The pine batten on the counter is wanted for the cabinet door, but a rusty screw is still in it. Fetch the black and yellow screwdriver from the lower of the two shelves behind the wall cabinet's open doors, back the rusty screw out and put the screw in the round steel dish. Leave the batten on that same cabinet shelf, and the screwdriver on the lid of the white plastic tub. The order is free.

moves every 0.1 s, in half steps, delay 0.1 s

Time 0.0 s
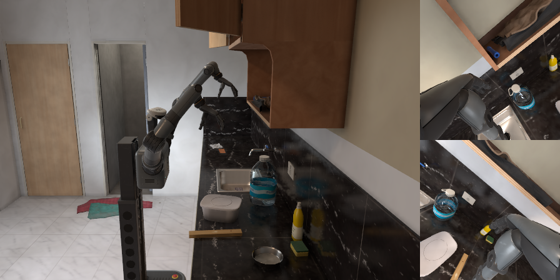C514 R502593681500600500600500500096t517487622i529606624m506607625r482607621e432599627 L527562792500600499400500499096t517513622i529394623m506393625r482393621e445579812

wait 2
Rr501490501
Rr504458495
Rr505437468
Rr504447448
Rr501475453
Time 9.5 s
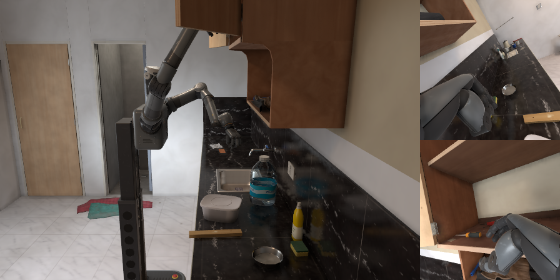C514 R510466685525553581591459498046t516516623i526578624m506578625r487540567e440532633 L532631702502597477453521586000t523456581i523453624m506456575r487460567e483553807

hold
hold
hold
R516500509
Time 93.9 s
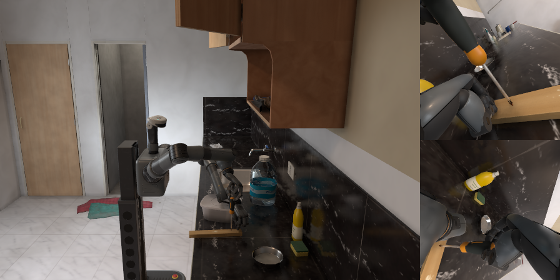C514 R531689661468585457580500441019t518530623i525564624m506565625r486543556e463617641 L541735663502597477453521586000t524457581i523462619m506456575r487460567e488661766

R507502490500610503500t506541479i498479492 Li500497502
R505504488500606503500e550536546
R504504490500586503500e532512548
R504504493501562501500e519498545
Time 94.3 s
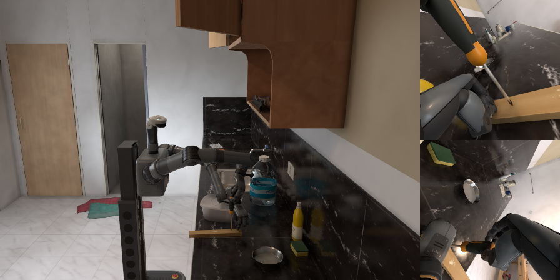C514 R531689660446584499503500400019t518529623i525564624m506565625r486543556e478624655 L541735663502597477453521586000t524457581i523462619m506456575r487460567e488661766

R503508494500532500500e510498525
R503514497500506500500 Li500496502
R501516501503476500500
R500514503503450500500
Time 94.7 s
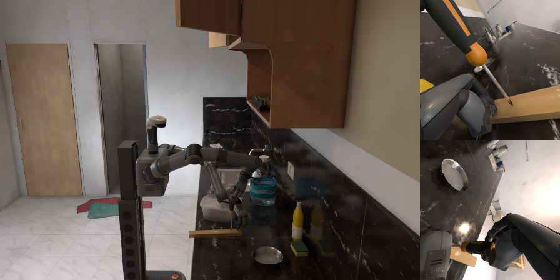C514 R531689660446584509482499402019t517529623i525564624m506565625r486543556e479624659 L541735663502597477453521586000t524457581i523462619m506456575r487460567e488661766

R500514506501420499500
R499516507503394500500
R495516506503382500500t507541478i498480492e438460440
R492516503503380500500e430484411
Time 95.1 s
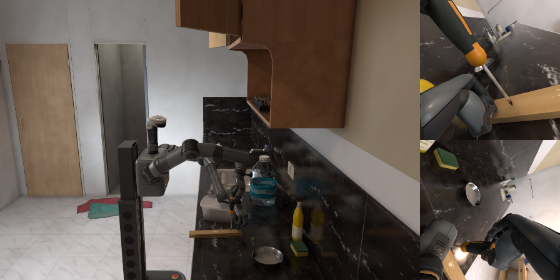C514 R531689661449584480536500407018t519529623i525564624m506564624r486543556e473616656 L541735663502597477453521586000t524456581i523461620m506456575r487460567e488661766

R492516500503380500500t503540479i498479491e420512389
R491514498503378500500
R490514496500378500500 L503508497i500498501
R489514498500382500500 Li500498501
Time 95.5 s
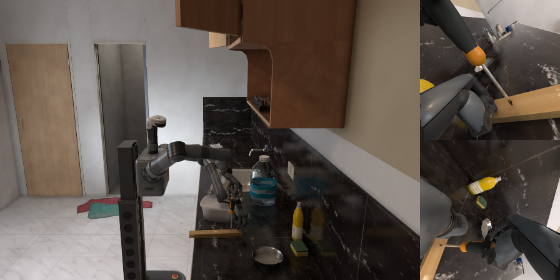C514 R531689661482584450595501467018t521531622i525566624m506565625r486543556e456615636 L541735663502597477453521586000t524456581i523461620m506456575r487460567e488661766

R490514499501404499500
R494512497501432499500
R500506497500470500500
R503502500500502500500
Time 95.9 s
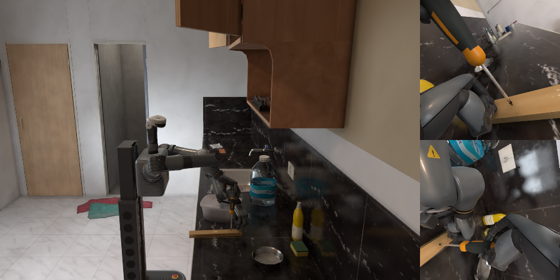C514 R530689661518584450594500534018t520531622i525566624m506565625r486543556e435627619 L541735663502597477453521586000t524456581i523461619m506456575r487460567e488661766

R504500504500508500500
hold
Li500498501
hold
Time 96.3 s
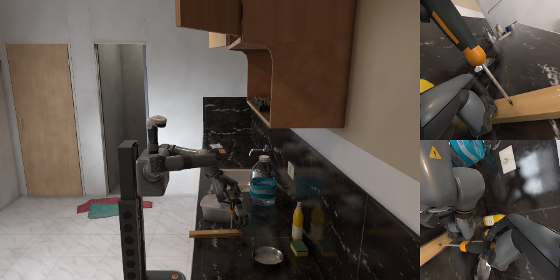C514 R530689661516585449595500531018t520531622i525566624m506565625r486543556e436627619 L541735663502597477453521586000t524456581i523461619m506456575r487460567e488661766

hold
R503502503500522500500
R506502503499550501500 Li500499501
R511502502499578501500
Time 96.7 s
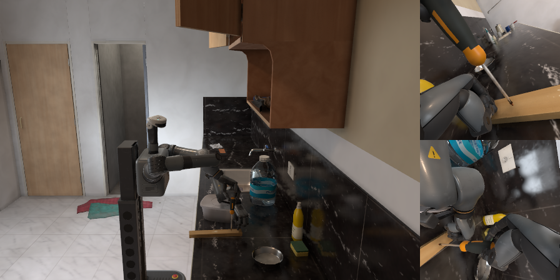C514 R530689661513585449597500525018t520531622i525566624m506565625r486543556e437625620 L541735663502597477453521586000t524456581i523462619m506456575r487460567e488661766

R513502501499598501500
R513502501499608501500t505540479i498479492
R513502498499610501500
R511502494500610503500
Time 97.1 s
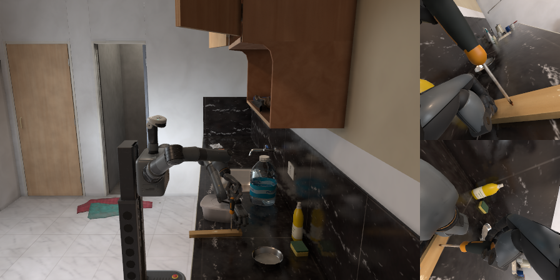C514 R531689661473584454586500449018t519530622i525565624m506565625r486543556e463617641 L541735663502597477453521586000t524457581i523462619m506456575r487460567e488661766

R508502491500610503500 Li500498501
R507502490499610501500
R505504488500604503500e549532547
R504504490500586503500e530510550
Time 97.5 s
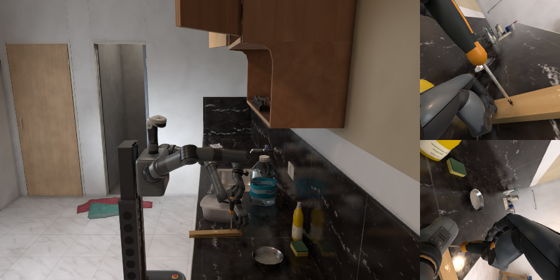C514 R531689660448584484530500405018t519530622i525565624m506565625r486543556e474623650 L541735663502597477453521586000t524457581i523462619m506456575r487460567e488661766

R501504493500562500500e519498542
R501508496501534499500
R503514497501506499500t507540479
R501514499501476499500e494486503 Li500498501
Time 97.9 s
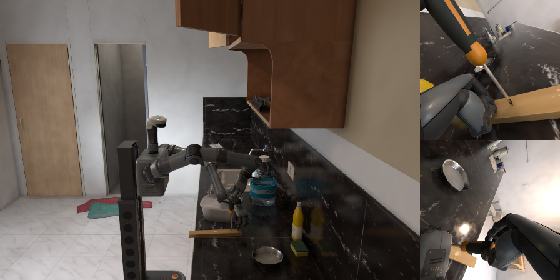C514 R531689660447584510482500402018t518530622i525564624m506565625r486543556e479624658 L541735663502597477453521586000t524457581i523461620m506456575r487460567e488661766

R500514503503450500500e483470501 Li500498501
R500514506501420501500e468458490
R497516506501394499500
R495516506501382499500e438462440
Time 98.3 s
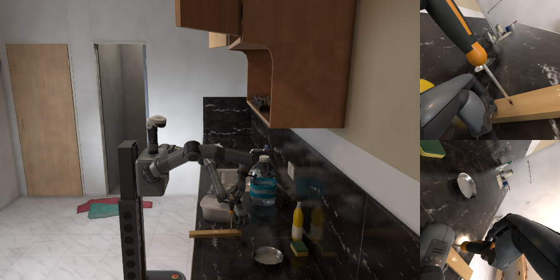C514 R531689660446584491516500401018t520530622i525565624m506564624r486543556e476618658 L541735663502597477453521586000t524456581i523461620m506456575r487460567e488661766

R492516503503380500500e431488409
R492516500503380500500t501539480i498477492e422514390
R491514498500380500500e406526386
R489514498500380500500e391538389
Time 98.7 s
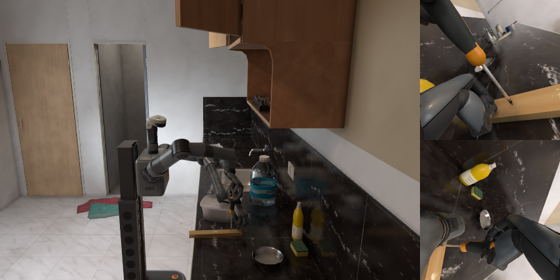C514 R531689661477584452590501457018t521531622i525566625m506565625r486543556e456616636 L541735663502597477453521586000t524456581i523461620m506456575r487460567e488661766

R489514498500382500500e380556395 Li500499501
R490514496501402499500
R493512496501430499500
R499506499500472500500
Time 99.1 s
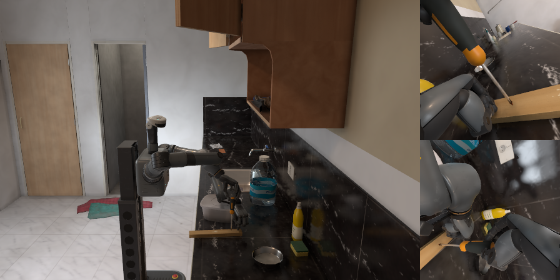C514 R530689661513584448597500525018t521531622i525566625m506565625r486543556e438624621 L541735663502597477453521586000t524457581i523461620m506456575r487460567e488661766

R504502501499504501500e506502500
R504502504500508500500 Li500498501
R503502503500502500500 Li500497501
Li500497501
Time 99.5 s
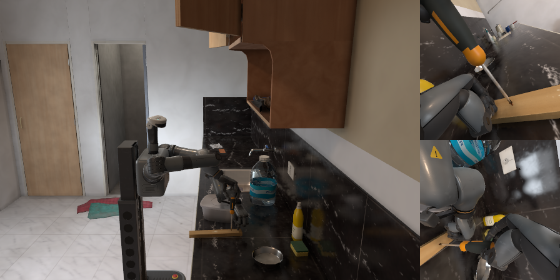C514 R530689661516585449595500531018t521531622i525566625m506565625r486543556e436627619 L541735663502597477453521586000t524457581i523461620m506456575r487460567e488661766

hold
R500502500500502500500
R503502503500522500500
R506502503499546501500
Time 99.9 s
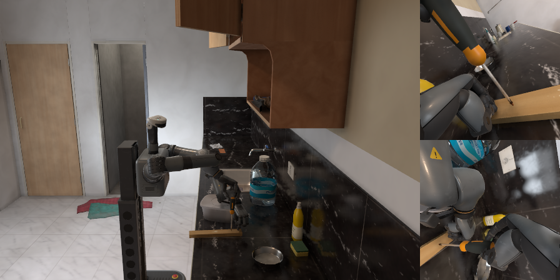C514 R530689661516585449595500530018t521531622i525566625m506565625r486543556e436627619 L542735663502597477453521586000t524456581i523461620m506456575r487460567e488661766

R510502501499574501500 Li500498501
R513502501499598501500t505539479i498478491
R513502501499608501500e606468595 Li500499501
R513502498499610501500e596488591
